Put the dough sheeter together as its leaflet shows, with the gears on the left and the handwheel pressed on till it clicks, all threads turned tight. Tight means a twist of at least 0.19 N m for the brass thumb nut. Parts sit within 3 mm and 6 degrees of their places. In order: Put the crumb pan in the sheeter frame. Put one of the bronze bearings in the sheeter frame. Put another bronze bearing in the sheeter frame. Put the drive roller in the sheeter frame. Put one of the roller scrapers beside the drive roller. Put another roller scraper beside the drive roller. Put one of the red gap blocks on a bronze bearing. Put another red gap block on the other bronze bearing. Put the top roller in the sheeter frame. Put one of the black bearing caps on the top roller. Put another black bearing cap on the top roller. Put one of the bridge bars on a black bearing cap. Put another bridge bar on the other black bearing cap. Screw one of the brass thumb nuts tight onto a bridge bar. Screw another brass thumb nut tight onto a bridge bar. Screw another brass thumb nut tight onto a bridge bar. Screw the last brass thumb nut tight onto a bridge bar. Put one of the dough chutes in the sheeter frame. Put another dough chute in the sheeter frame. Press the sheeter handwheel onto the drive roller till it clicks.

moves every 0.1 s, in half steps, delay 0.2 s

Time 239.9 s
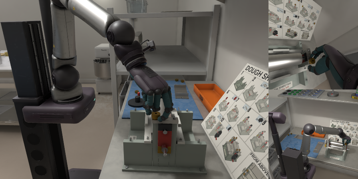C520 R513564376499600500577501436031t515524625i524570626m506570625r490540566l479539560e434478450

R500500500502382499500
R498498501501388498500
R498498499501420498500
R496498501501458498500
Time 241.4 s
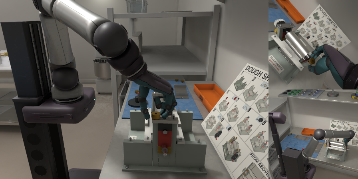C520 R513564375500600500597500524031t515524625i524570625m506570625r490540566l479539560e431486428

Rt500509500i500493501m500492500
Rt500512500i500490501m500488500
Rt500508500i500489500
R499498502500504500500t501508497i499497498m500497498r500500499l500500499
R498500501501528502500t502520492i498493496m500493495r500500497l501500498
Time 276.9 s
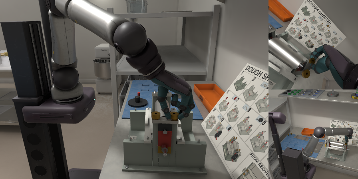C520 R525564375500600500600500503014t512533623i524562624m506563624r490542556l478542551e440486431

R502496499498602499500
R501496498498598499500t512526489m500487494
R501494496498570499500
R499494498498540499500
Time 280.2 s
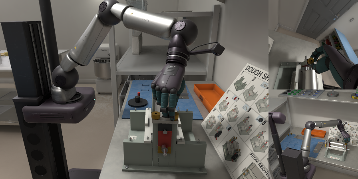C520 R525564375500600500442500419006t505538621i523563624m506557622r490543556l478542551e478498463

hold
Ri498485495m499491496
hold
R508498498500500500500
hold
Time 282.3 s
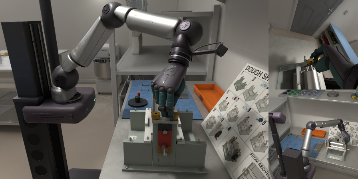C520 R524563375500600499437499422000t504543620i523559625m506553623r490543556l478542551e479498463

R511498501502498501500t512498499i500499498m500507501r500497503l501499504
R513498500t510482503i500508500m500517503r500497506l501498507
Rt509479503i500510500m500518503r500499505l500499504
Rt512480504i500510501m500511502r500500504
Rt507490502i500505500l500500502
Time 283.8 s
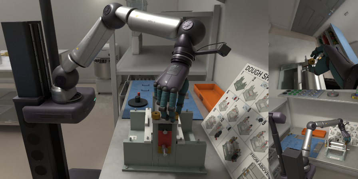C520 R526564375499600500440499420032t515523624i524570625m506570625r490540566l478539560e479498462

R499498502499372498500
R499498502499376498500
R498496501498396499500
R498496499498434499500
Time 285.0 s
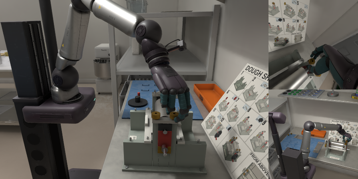C520 R526563375500600500546500411026t515526624i524567626m506567625r490540566l479539560e452482457

R498500501500530500500t500505498i499497498m500497498r500500499
R497500503500558500500t501516494i498492496m499492495r500500497l500500498
R498500501498578501500t503526489i497486494m499487493
R498498501498582501500t505528489i497485495m499486493r500500497l501500497
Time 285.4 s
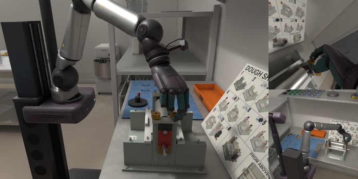C520 R526563375500600501538501408018t515529625i524562626m506562626r490540566l479539559e453482458

R498496501498560501500i497485495m499485493r500500497
R496496499498534501500t510527489m499484493r500500497l501500498
Rt513527489r500500497l500500498
Rr500500497l500500498
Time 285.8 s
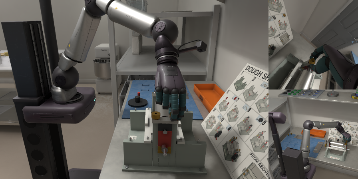C520 R526564375500600500498500400015t508532623i524559625m505563625r490540561l479539556e464487464

R498498501
Rt513527489i496485494m501488494r500501497l500501498
hold
hold
R500498500502526499500t513528489i497483494r499501499l500501499
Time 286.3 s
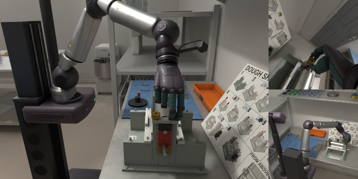C520 R525564375500600499496499400013t510532623i524561625m505559625r491540558l479540553e464487464

R502498499502550499500
R502498499500570500500
R500498500500572500500t514528488r500502499l500501499
R498498501501554502500
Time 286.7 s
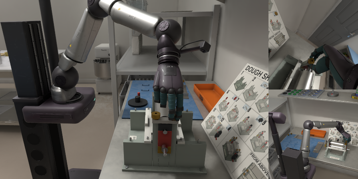C520 R525563375500600500480500402014t511531624i525561626m507560625r490542557l478541552e470491464

hold
Ri496486494m499484493
R494498502500504500500
hold
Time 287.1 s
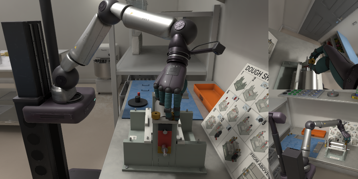C520 R526563375500600500455500411014t513531624i525559625m507562625r490543556l478542551e476495464

Rt513528488m498483492
hold
hold
R494498502500520500500
R494498502500534500500t514528488
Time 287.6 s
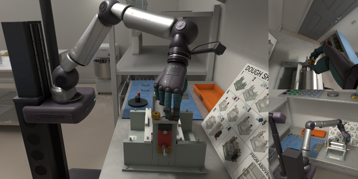C520 R526563375500600500454500411014t513531624i525559625m507562625r490543556l478542551e476495464

R494498500500534500500
R494498502
hold
Rt515529488i496485494
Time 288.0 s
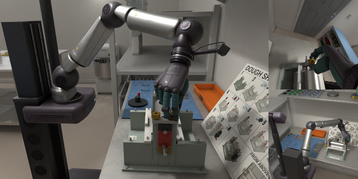C520 R526563375500600500441500419015t513531624i525559625m507562625r490543556l478542551e479498463

hold
hold
R498498501500500500500
Rt512530487i495483493m499481491
Rt491519492i497487495m499483493
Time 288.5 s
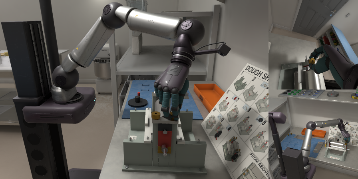C520 R526563374500600499441500419011t523534623i525558625m506562625r490543556l478542551e480499463

Rt489509496
Ri498487495
Rt490509496m499487494
Rt492509496
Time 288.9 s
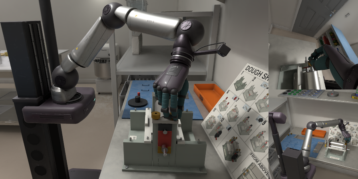C520 R525563373500600499440499420000t529551617i524556624m506556624r490543556l478542551e480499462

R502498512502500499500t491501499i497493497m500492496r500499502l500499501
R500498513t488486504i499505500m500503499r500496504l501499502
R500498513502502501500t487473506i500514501m500512500r500498508l501498507
Rt486470507i501514502m500513501r500499505l500498504
Rt483466507m500511501r500500503
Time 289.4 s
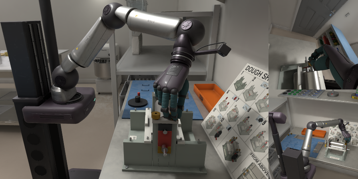C520 R526563373500600499440500420000t529550616i523562625m506561624r490540560l479540554e480499462

R501500516502498499500t481463507i500503500m500504500r500500502l500500502
Rt478460507
Rt479458506m500499500r500500502
Rt477459504r500500502l501500502
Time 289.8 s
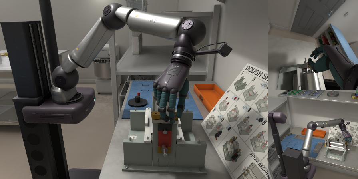C520 R525563372500600499438499421014t528542619i524571626m506571625r490540564l478539558e480499461

Rt474465501i500499500
Rt498505500
Rt508518501
Rt511519501
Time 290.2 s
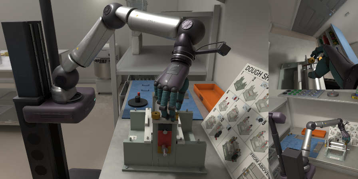C520 R526563375500600500440500420051t504504623i524570626m506570625r490540566l479539560e480499463

hold
Rt503505500
hold
hold
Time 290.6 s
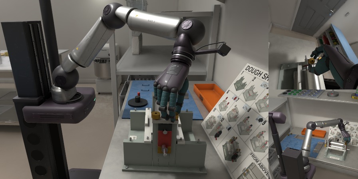C520 R526563375500600500440500420032t514523624i524570626m506570625r490540566l479539560e480499462

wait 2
R498498499
hold
R497500497
hold
R498500499
hold
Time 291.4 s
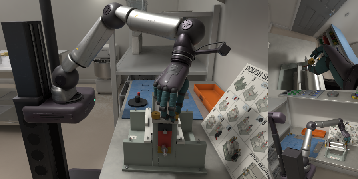C520 R526563375500600500440500420031t515523625i524570626m506570625r490540566l479539560e480499462

hold
R499478504500498500500t500498500i500503500m500502500
R502456512500496500500
R506442534500488500500
R511444557500482500500
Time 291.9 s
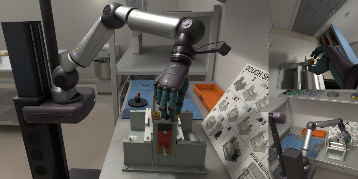C520 R526562375499600500440500420034t515523625i524571626m506571625r490540566l479539560e480499462

R521466588500470500500
R527488609500464500500
R532510626500458500500
R533520634500456500500
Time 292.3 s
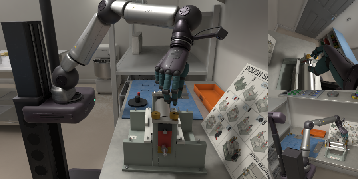C520 R529554387499600500452500412036t515522625i524573626m506572625r490540566l479539560e472493470

R534524638500454500500
R532526639500452500500
R533526636500452500500
R533526636502454499500
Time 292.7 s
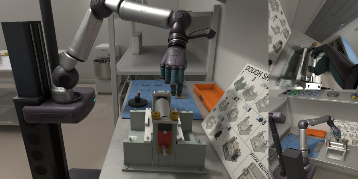C520 R535558410499600500477500403036t515522625i524573626m506572625r490540566l479539560e463487480

R533526636502454499500
R533526636502454499500
R531526637500454500500
R533524636500454500500
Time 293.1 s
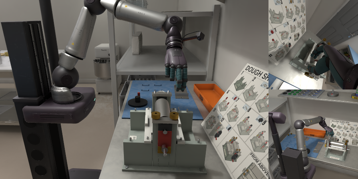C520 R541562433500600500504500400036t515522625i524573626m506572625r490540566l479539560e456485485

R533524636500454500500
R533524636502454499500
R533526636502452499500
R531526637502454499500
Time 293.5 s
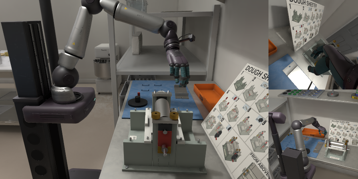C520 R546566453499600499527499404036t515522625i524573626m506572625r490540566l479539560e454484489

R533526636500454500500
R533526636500454500500
R533526634502454499500
R533524634501452498500
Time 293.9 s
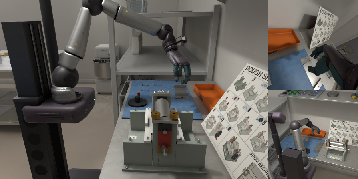C520 R552571476499600499551500414036t515522625i524573626m506572625r490540566l479539560e453485493

R533524636501452498500
R533524636502454499500
R533526636502454499500
R533526636502454499500
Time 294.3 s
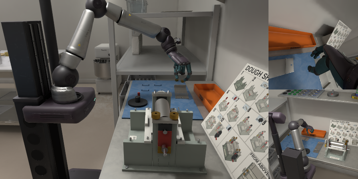C520 R559575502500600499575500434036t515522625i524573626m506572625r490540566l479539560e457489499

R533524634502454499500
R533524634502454499500
R533524634502454499500
R533524636501454498500
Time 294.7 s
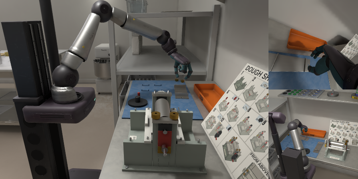C520 R565580525499600500590500456036t515522625i524573626m506572625r490540566l479539560e462495505

R533524636501452498500
R533526634502454499500
R532524632502454499500
R531524629502456499500
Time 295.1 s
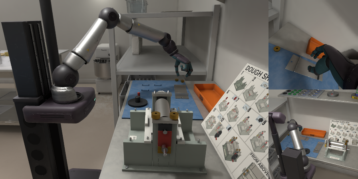C520 R571584548500600500598500482036t515522625i524573626m506572625r490540566l479539560e470504510

R530522618502458499500
R526524605502464499500
R521532583502470499500
R515538562501478498500
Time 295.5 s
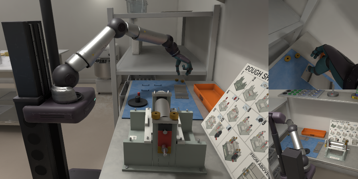C520 R577589569499600500600501506036t515522625i524573626m506572625r490540566l479539560e478516514

R510540539501486498500
R505534524501492498500
R501522510
R499512502500498500500
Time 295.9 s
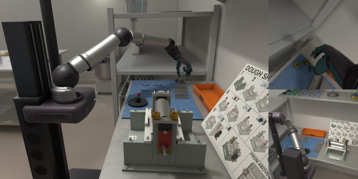C520 R579595577500600500599500516036t515522625i524573626m506572625r490540566l479539560e482526517

R498504499
hold
hold
hold
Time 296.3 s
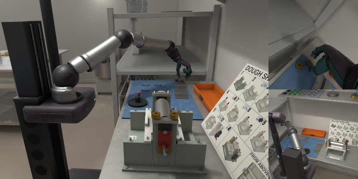C520 R579597578500600500598500517036t515522625i524573626m506572625r490540566l479539560e483527518

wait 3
R499496496
hold
hold
R495506497
R495518497
R495526497
R497530497
R498526499
